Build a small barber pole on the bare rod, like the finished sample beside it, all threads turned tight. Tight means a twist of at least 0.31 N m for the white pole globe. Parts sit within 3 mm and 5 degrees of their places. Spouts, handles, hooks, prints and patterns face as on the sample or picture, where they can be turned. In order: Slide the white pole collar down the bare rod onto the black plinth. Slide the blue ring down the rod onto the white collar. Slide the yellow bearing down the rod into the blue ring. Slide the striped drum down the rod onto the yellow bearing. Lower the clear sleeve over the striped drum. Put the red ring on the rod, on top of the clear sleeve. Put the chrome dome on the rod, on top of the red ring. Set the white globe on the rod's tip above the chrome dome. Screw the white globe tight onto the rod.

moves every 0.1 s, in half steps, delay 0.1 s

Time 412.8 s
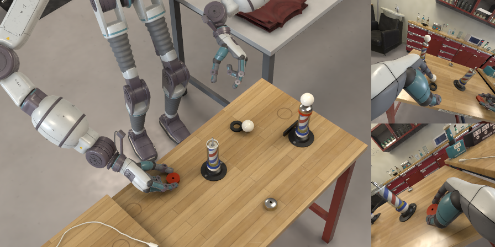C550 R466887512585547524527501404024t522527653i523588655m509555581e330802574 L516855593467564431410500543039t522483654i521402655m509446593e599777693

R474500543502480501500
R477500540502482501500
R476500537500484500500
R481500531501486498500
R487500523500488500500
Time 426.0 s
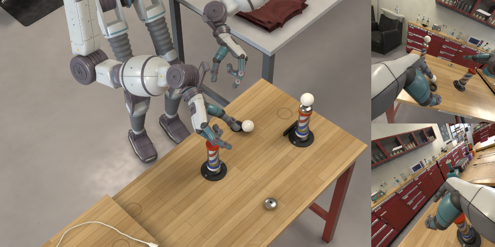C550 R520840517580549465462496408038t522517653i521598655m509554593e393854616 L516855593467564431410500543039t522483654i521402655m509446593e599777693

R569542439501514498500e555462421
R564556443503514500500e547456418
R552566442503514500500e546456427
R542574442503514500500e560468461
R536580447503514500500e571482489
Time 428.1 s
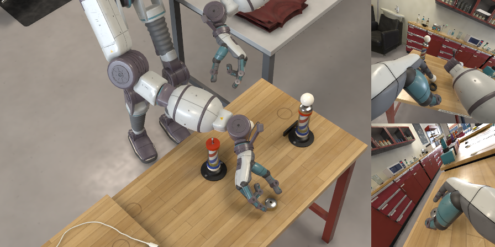C550 R547882485567549445436501423038t522517653i521598655m509554593e431837594 L516855593467564431410500543039t522483654i521402655m509446593e599777693

R500522500t500505500i501495500
R500512503t500505500i500495500
Rt500504500i500496500
Rt499504500i500495500
Rt499504500i500495500
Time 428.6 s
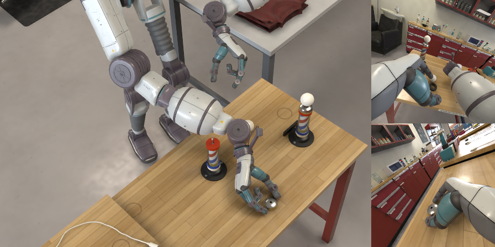C550 R547886486568550446437502422031t522522653i522593655m509554593e433836594 L516855593467564431410500543039t522483654i521402655m509446593e599777693

Rt499504500i500495500
Rt499505500i500495500
Rt499505500i500495500
Rt499501500i500499500
Rt499504499i500495499m500500499
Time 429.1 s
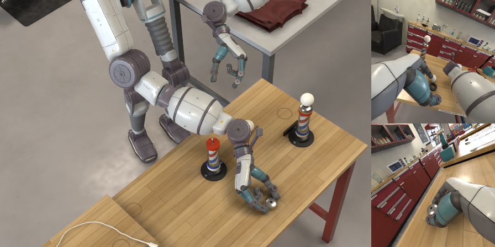C550 R547886486568550446437502422024t523526654i523588655m509554593e433836594 L516855593467564431410500543039t522483654i521402655m509446593e599777693

R500502500t499508498i500492498m500500496
R500498500t499510498i500490498
R498492499i501491498m500500496
R498484499t500507499i501492499m500500496e493498492
R501478498t500504499i500496499m500500496e493498492
R501478498t500503500i500498500m500500496e495500496
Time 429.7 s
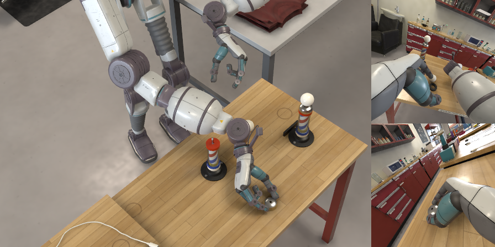C550 R547885486568550446437502422020t522529653i523585654m509554588e432837594 L516855593467564431410500543039t522483654i521402655m509446593e599777693

R500486500t500502500i500499500e496502499
R500492500t500503500i500498500m500501498e498500499
Rt500499501i500502501m499500509
Rt499502501i500499501
Rt499503501i500498501
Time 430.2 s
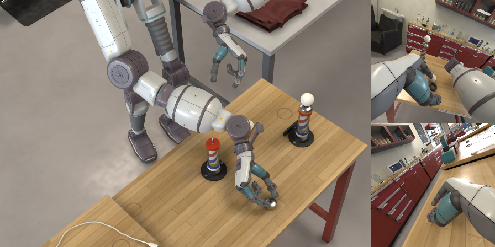C550 R547881486568550446437502422013t522534653i523580654m509555583e431836593 L516855593467564431410500543039t522483654i521402655m509446593e599777693

Rt499505500i500495500
Rt500506500i500495500
Rt500506500i500494500
Rt500505500i500495500
Rt500505500i501494500
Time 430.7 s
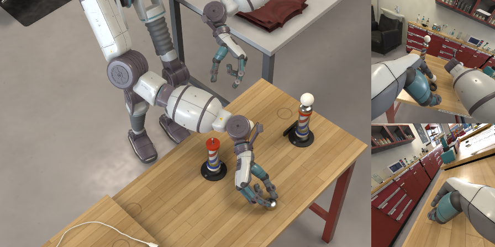C550 R547881486568550446437502422005t521540654i524576655m508554593e431837593 L516855593467564431410500543039t522483654i521402655m509446593e599777693

Rt500506500i501494500
Rt500505500i501494500
hold
Rt500496500i499505500
Rt500491500i499510500
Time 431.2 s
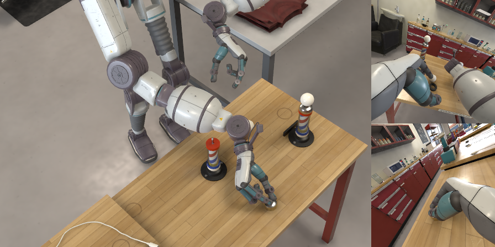C550 R547882486568550446437502422000t521547654i525568655m508554593e431837593 L516855593467564431410500543039t522483654i521402655m509446593e599777693

Rt500488500i498513500
Rt500488500i498513500
R499500502500500497500t500488500i498512500
Rt500488500i499512500
R499500502t500488499i499511499
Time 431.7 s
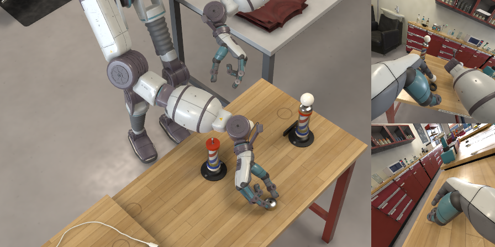C550 R547881486568550446437502422013t521534654i523582655m508554593e431837594 L516855593467564431410500543039t522483654i521402655m509446593e599777693

Rt500489499i499510499
Rt500493500
hold
hold
R502498501500502497500
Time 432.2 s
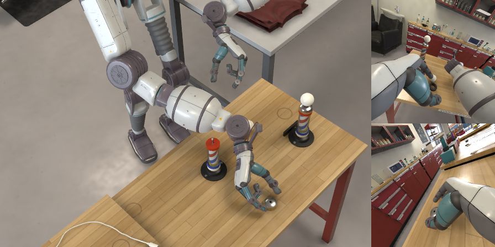C550 R547881486568549446437502422037t521519653i521597654m508554593e430837594 L516855593467564431410500543039t522483654i521402655m509446593e599777693

hold
R499500502
R499504502
R500512500
R500518500
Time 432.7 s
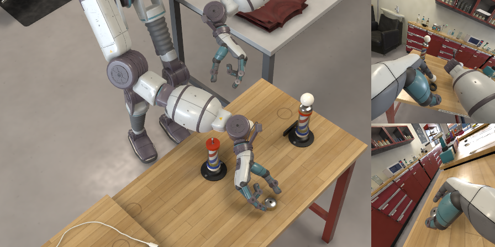C550 R547881486568548446436503423037t521519653i521597654m508554593e430837594 L516855593467564431410500543039t522483654i521402655m509446593e599777693

R500520500
R500518500
R500514500
R502510501
hold
